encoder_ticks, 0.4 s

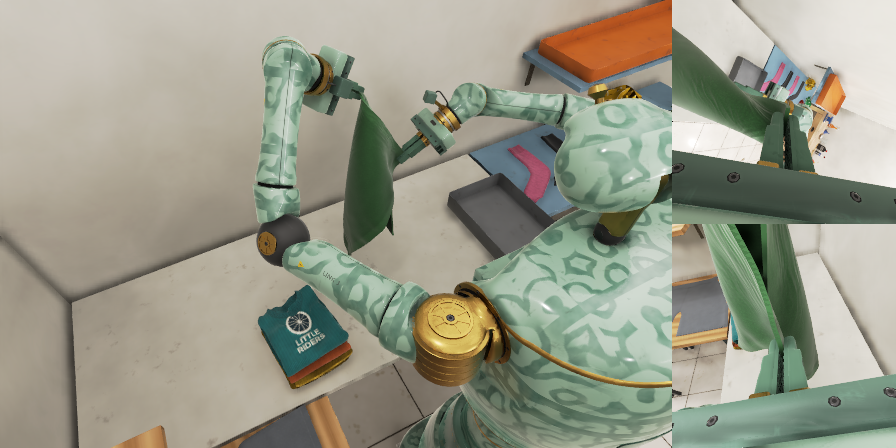R joints 86 30 -82 83 -69 55 -69, 530 16 1216, 5 86 -50, 100 -2 6, 3. L joints 88 30 -35 81 132 -113 -71, 536 130 1429, 28 -74 -62, 22 -58 79, 4. Torso joints 458. Base. Camera -164 470 1914, 62 -24 -75, -42 -90 -6
3021,2389,1112,2988,1261,2676,1258,3,3048,2392,1651,2973,3544,766,1245,4,458,0,0,2048

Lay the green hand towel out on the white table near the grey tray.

3139,2434,1049,3023,1161,2706,1338,0,3048,2389,1637,3021,3413,804,1369,6,459,0,0,2048
